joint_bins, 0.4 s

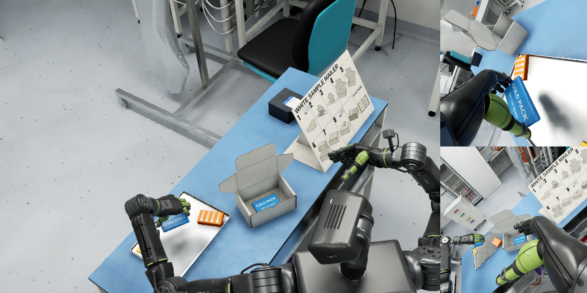R joints 65 32 -18 128 -98 91 -78, 375 -41 365, -17 89 -42, 97 8 -21, 96, tips 15 -12 123, 21 106 124, 4 106 125, -13 107 122, -28 104 102. L joints 25 62 7 77 90 -94 -83, 452 510 90, 27 10 -96, -34 94 0, 96, tips 15 12 123, 21 -100 125, 4 -100 125, -13 -93 121, -27 -93 108. Torso joints 362. Base. Camera -628 259 1593, 68 3 -73, -7 -99 -11

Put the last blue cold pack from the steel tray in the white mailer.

128 128 128 128 128 128 128 255 128 128 128 128 128 128 128 128 128 128 128 128 128 128 128 101 128 149 210 134 133 197 217 128 128 128 128 128 128 128 128 128 128 128 128 128 128 128 128 128 128 128
